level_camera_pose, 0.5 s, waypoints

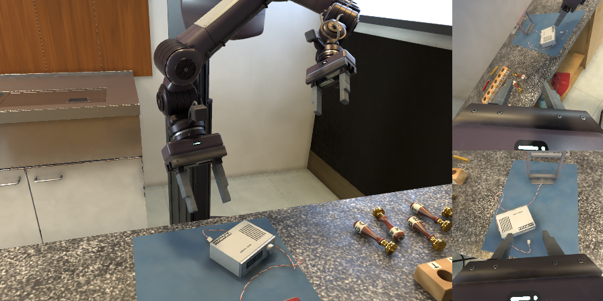R -21 359 550, 33 77 -55, -86 -1 -52, 60. L 248 233 777, -11 61 -78, -65 56 52, 60. Camera 450, 1 42 91, 100 -3 0
R495590388533577445414499448060 L562558444489561422435556552060

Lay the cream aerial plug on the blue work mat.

R495578387529574439410499456059 L562558444489561422436556552060
